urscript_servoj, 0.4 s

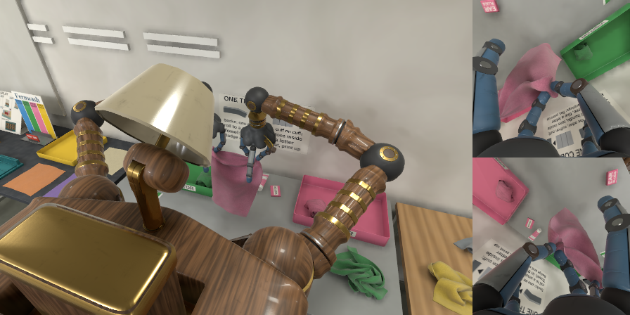R joints 34 108 -73 110 101 -96 -11, 622 -47 1246, 20 1 -98, 0 100 1, 2, tips 0 0 176, 115 0 177, -1 22 176, -115 0 177. L joints 48 108 -73 114 102 -93 -11, 630 161 1233, 20 0 -98, -18 98 -4, 6, tips 0 11 178, 115 0 177, 1 -14 179, -128 0 172. Torso joints 315. Base. Camera -243 -282 1908, 75 29 -60, 35 -94 -1
servoj([0.5919, 1.8915, -1.2742, 1.9140, 1.7690, -1.6807, -0.1970]) # right
rq_move(252) # right
set_thumb([0.000, 0.000, 0.176]) # right
set_index([0.115, 0.000, 0.177]) # right
set_middle([-0.001, 0.022, 0.176]) # right
set_ring([-0.115, 0.000, 0.177]) # right
servoj([0.8441, 1.8902, -1.2751, 1.9877, 1.7887, -1.6246, -0.1838]) # left
rq_move(247) # left
set_thumb([0.000, 0.011, 0.178]) # left
set_index([0.115, 0.000, 0.177]) # left
set_middle([0.001, -0.014, 0.179]) # left
set_ring([-0.128, 0.000, 0.172]) # left
set_torso([0.315])
set_base([0.000, 0.000, 0.0000])

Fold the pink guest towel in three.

servoj([0.6025, 1.8703, -1.2939, 1.8314, 1.7235, -1.6841, -0.2865]) # right
rq_move(255) # right
set_thumb([0.000, 0.011, 0.168]) # right
set_middle([0.000, 0.006, 0.167]) # right
servoj([0.7524, 1.8811, -1.3315, 1.8761, 1.7312, -1.6130, -0.1533]) # left
rq_move(255) # left
set_thumb([0.000, -0.002, 0.170]) # left
set_middle([0.000, 0.009, 0.164]) # left
set_ring([-0.129, 0.000, 0.171]) # left
set_base([0.000, 0.000, -0.0005])
